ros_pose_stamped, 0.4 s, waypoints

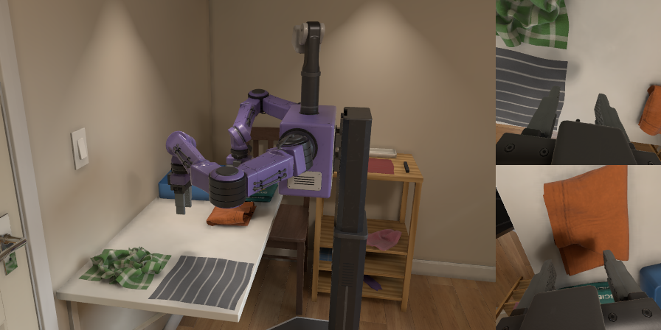R 315 -86 903, 0 0 -100, 100 0 0, 68. L 426 244 943, 0 0 -100, 0 -100 0, 51. Base. Camera -61 1535 1526, 20 -93 -31, -98 -21 0
right_pose: {position: {x: 0.3153, y: -0.0864, z: 0.9028}, orientation: {x: -0.708, y: -0.707, z: -0.002, w: 0.002}}
right_gripper: {position: 0.0682}
left_pose: {position: {x: 0.4259, y: 0.2436, z: 0.9431}, orientation: {x: -1.000, y: 0.000, z: -0.001, w: 0.000}}
left_gripper: {position: 0.0510}
base: {forward: 0.0000, left: 0.0000, turn_left: 0.000}

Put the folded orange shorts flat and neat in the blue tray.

right_pose: {position: {x: 0.3833, y: -0.0658, z: 0.8658}, orientation: {x: -0.707, y: -0.706, z: 0.036, w: 0.037}}
right_gripper: {position: 0.0579}
left_pose: {position: {x: 0.4260, y: 0.2435, z: 0.9432}, orientation: {x: -1.000, y: 0.000, z: -0.001, w: 0.000}}
